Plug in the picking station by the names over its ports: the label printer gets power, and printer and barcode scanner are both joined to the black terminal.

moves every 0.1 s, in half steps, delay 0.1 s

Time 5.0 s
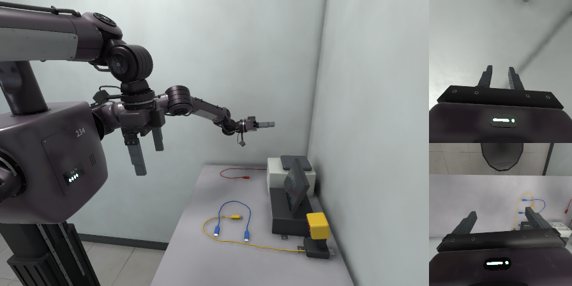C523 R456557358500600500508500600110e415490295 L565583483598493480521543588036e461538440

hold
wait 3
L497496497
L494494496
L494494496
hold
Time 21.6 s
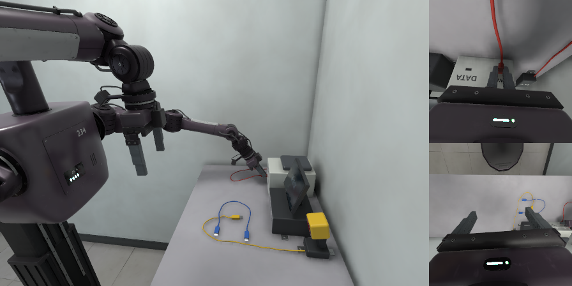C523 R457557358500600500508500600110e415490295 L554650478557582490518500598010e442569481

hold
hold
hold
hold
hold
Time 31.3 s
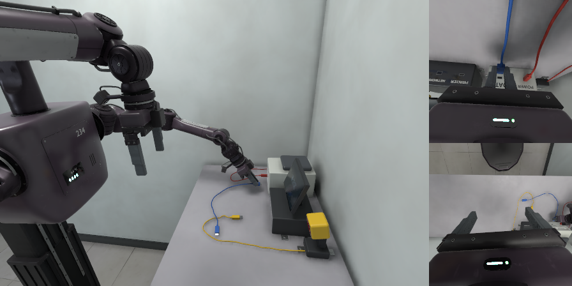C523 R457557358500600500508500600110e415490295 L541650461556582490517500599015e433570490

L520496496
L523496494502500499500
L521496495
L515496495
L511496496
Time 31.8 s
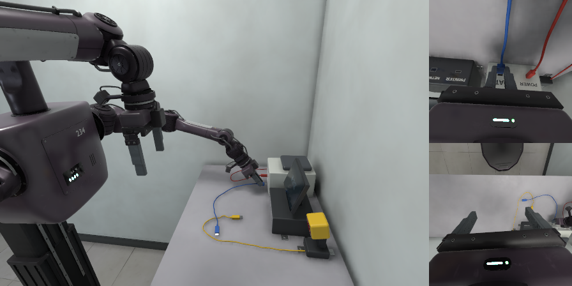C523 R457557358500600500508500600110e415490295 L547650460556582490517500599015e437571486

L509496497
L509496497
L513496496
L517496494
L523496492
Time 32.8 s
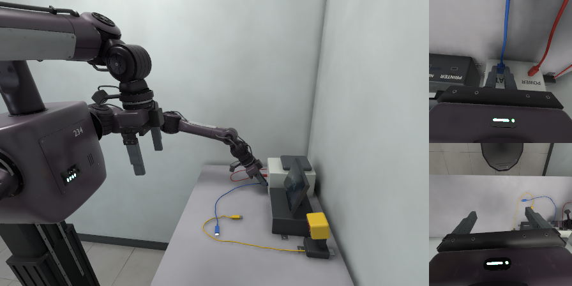C523 R456557359500600500508500600110e416490295 L550650460555583491517500598015e442571480

L507496496
L501496497
L497496497
L494496496
L494496496
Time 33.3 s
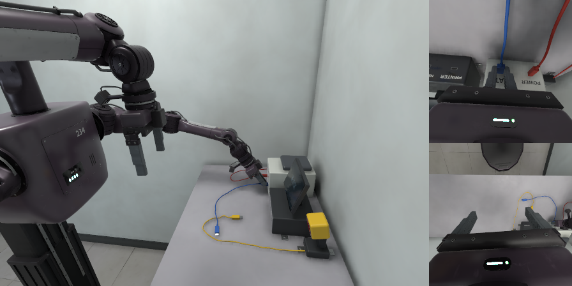C523 R457558358499600500508500600110e415490295 L550650459556582491517499599015e440571483

hold
hold
hold
L497496497500502500520
hold
L497496497
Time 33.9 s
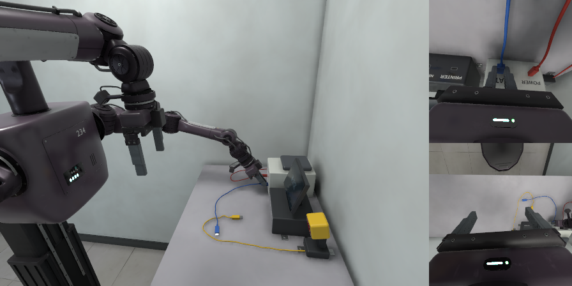C523 R457557358500600500508500600110e415490295 L550650460556582490517500598015e440571483

hold
hold
L497496499
hold
hold
hold
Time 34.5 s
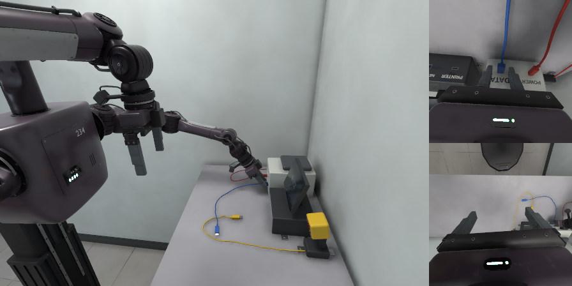C523 R457557358500600500508500600110e415490295 L550650459556582490518500598035e440571483

L478472497500510500500
L456446489501522502500e478468535
L439440474501536504500
L426448455502548506500
L422462442503552508500
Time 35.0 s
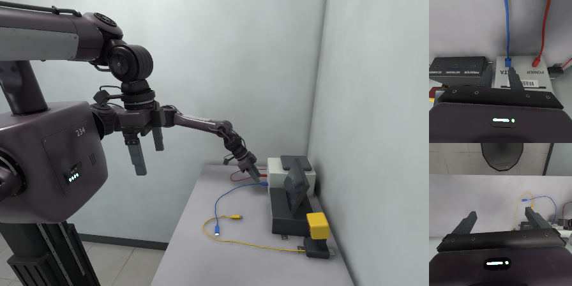C523 R456557359500600500508500600110e415490295 L538638454550584477542499591035e433564491

L424474430503554508500
L425488426504554505500
L425496426504554505500
L423504422504554505500
L425508420506552504500
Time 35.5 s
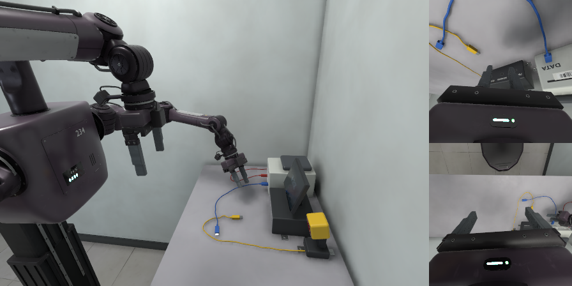C523 R457557358500600500508500600110e415490295 L518636434529587460581499558035e431562494

L424514418506552504500
L424520418505552503500e525500481
L424528418505552503500
L429532420507550502500
L439534432504540501500
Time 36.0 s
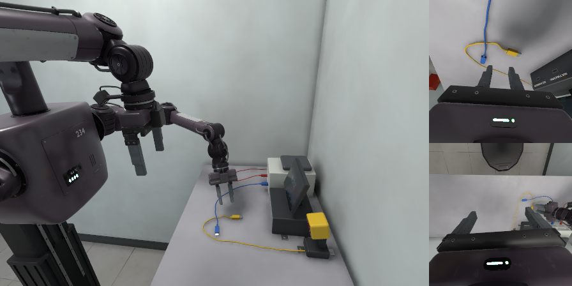C523 R457557358500600500508500600110e415490295 L498643412506590456599500513035e437563488

L453532448503528501500
L468526468503516501500
L479518482502508499500
L489510491
hold
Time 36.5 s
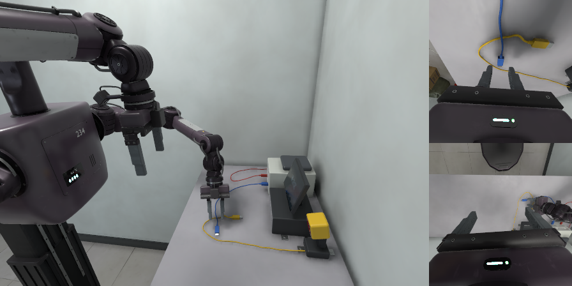C523 R457557358500600500508500600110e415490295 L490649404499591458600500498035e440566484

L497500499500500500500
hold
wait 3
L499510490490502501500
L499524484479502501500
L498534482479502501500
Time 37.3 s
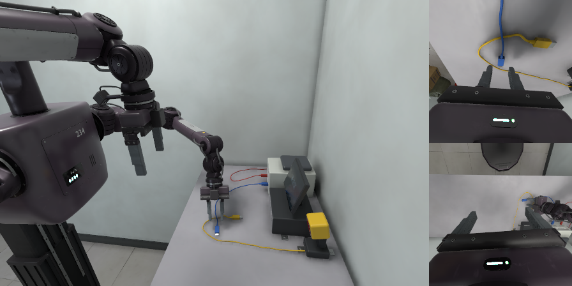C523 R456557358500600500508500600110e415490295 L490651402498588453600500497035e439569485

L499534484481502500500
L498528488487502500500
L497518492494500500464
L497508497
L497502499
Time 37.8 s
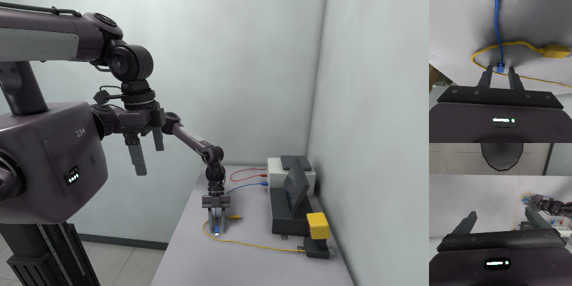C523 R457557358500600500508500600110e415490295 L490659400497582442600500496035e438573484

L497500499
hold
hold
hold
hold
L509472508502488499500
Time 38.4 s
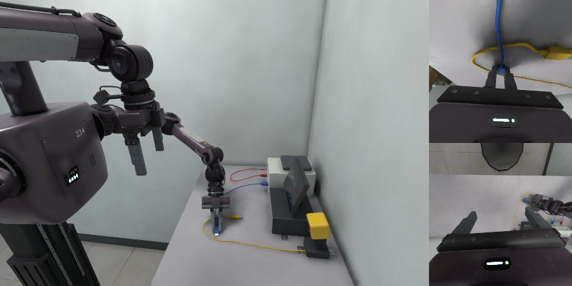C523 R457557358500600500508500600110e415490295 L490659400497582442600500496016e438573484

L522446516502474499500
L534440525500462500500
L541448533500452500500
L544458536499448498500e477484525
L544470536499450498500e481486519
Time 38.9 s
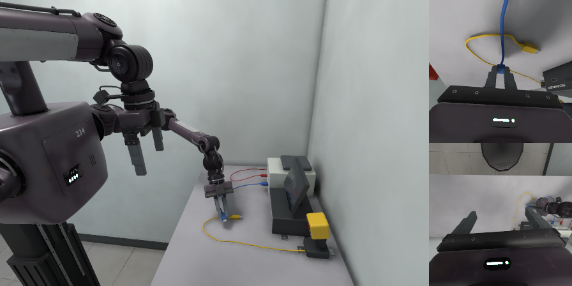C523 R456557359500600500508500600110e415490295 L500646407519582446594500533016e431569492

L546478537499450498500
L547484539500448500500
L547490541500448500500
L549494540499448498500
L550500542501448497500
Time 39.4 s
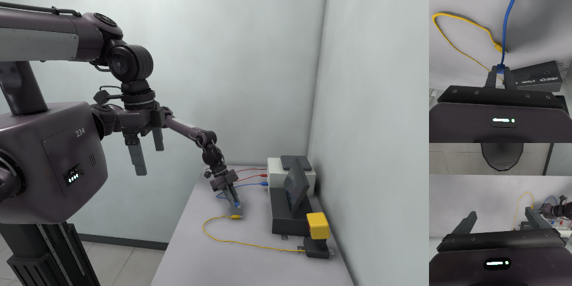C523 R457557358500600500508500600110e415490295 L514642419543581461567500574016e428568494

L552504542502450499500
L556510542500450500500
L561516543500450500500
L558520535502458499500
L549520526502468499500e533512466
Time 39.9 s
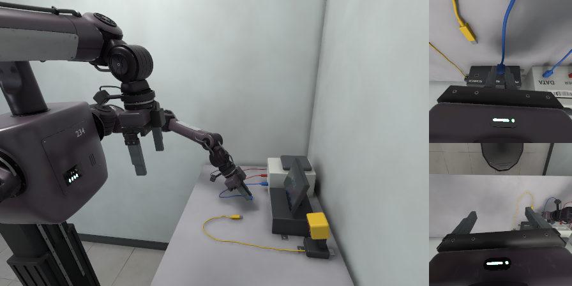C523 R457557358500600500508500600110e415490295 L530646431556582484527500596016e434572488

L535518516502480499500
L522512508501492497500
L511504503499496498500
L504500501
hold
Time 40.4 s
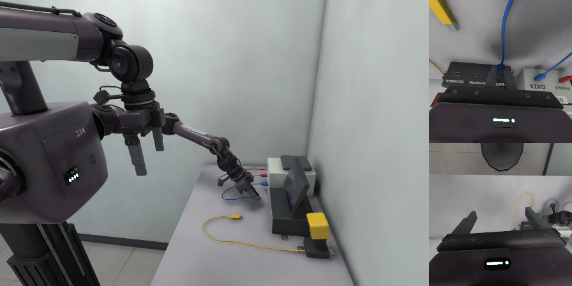C523 R456557358500600500508500600110e415490295 L536650433557581490517500599016e437574484

hold
hold
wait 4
L508498497501500496500
L518500498499500492500
L522500497497500491500
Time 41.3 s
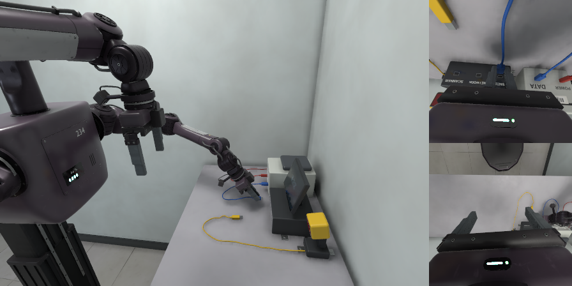C523 R456557358500600500508500600110e415490295 L538650433559580490517499598016e437574484

L522498497497500492500
L518498496
L513498496
L509498495
L509498497
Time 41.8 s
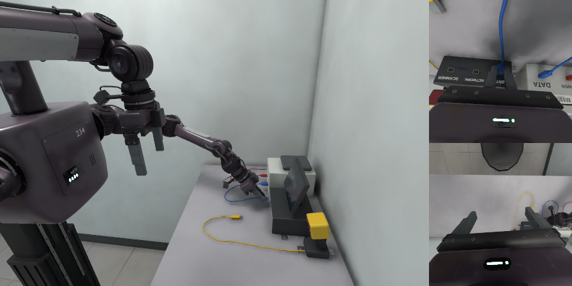C523 R457557358500600500508500600110e415490295 L543650432562578489517500598016e439576482

L513498496
R499500498 L520498496
L525498494
L532498494
hold
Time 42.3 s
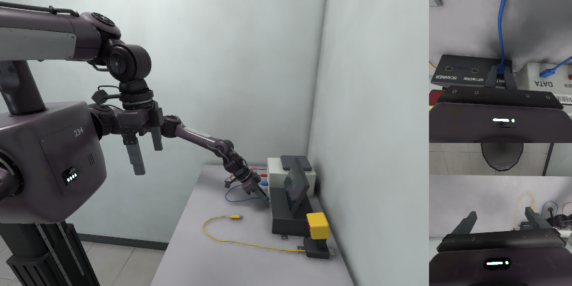C523 R456557359500600500508500600110e416490295 L545650433561579489518500598016e441576479

L523498494
hold
hold
L513498496
L507498496
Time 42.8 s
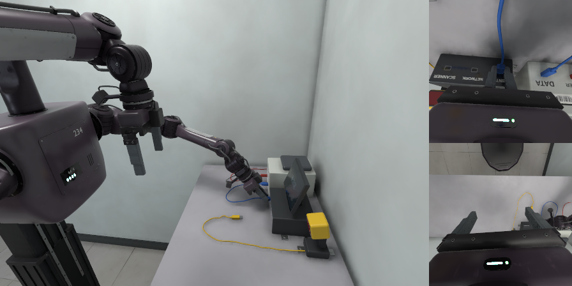C523 R456557359500600500508500600110e416490295 L546650432561579489518500598016e442576478

L501498497
L497498497
L495496497
L492496496
hold
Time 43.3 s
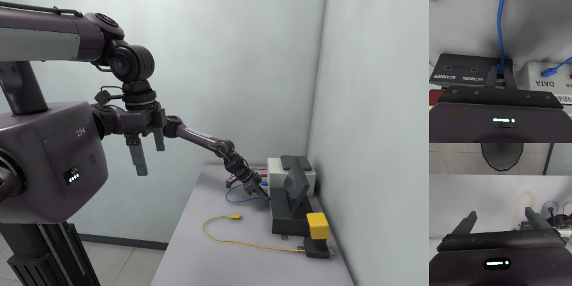C523 R457558358500600500508500600110e415490295 L546650432562578489517500598016e440576480

hold
L495496497499502498520
L497496497
L497496497500500500500
hold
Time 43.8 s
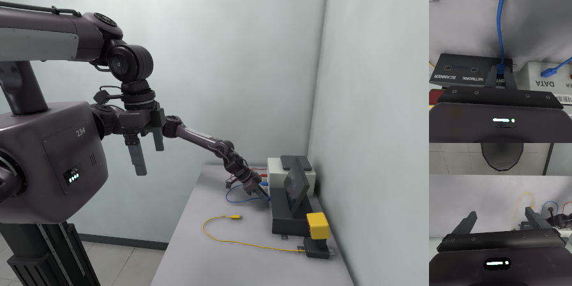C523 R457557358500600500508500600110e415490295 L546650432562577489518500598016e440576480

hold
hold
hold
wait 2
L483472499
L464446499501498502500e489476525
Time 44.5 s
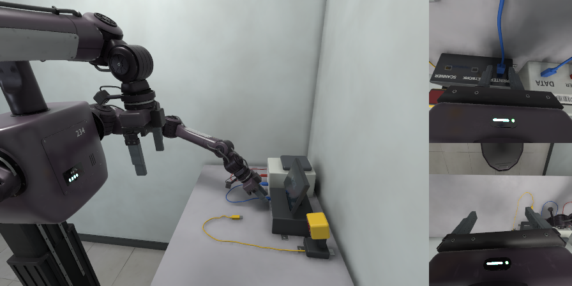C523 R457557358500600500508500600110e415490295 L545650432562578489518500598036e439575482

L442434490501494502500e483472531
L423438479501492504500e482478527
L410460465502490506500e485492518
L406488453502488506500e495502504
L409518448502488506500
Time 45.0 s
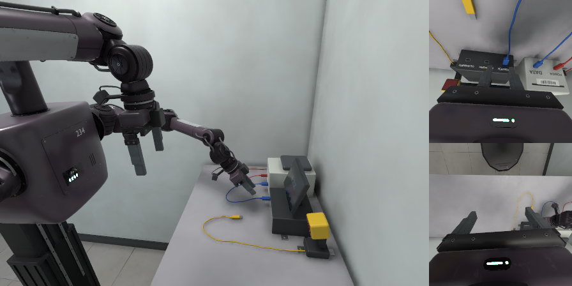C523 R456557358500600500508500600110e415490295 L526636427560579494511500599036e434571489

L418538449500490506500
L435546456499492504500
L452544470
L471534482501498502500
L484522489
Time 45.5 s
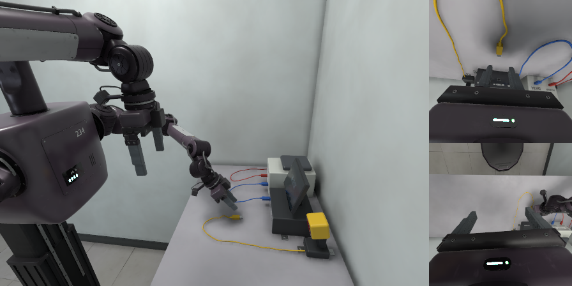C523 R457557358500600500508500600110e415490295 L508646416558582498504500600036e434577486

L490514495
L495506497
hold
hold
hold
